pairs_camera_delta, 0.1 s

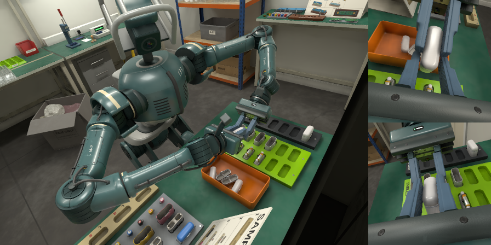R 183 25 701, 69 -25 68, 72 35 -60, 21. L 194 39 726, -53 84 -16, -72 -34 60, 29. Base. Camera 643, -15 -76 -63

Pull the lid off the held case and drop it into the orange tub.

R: position x=+0 y=+0 z=+0 grip=-21 | L: position x=-3 y=+8 z=+1 rotation rx=-5.4 ry=-2.6 rz=+4.5 | base forward=+0 left=+0 turn_left=+0.0
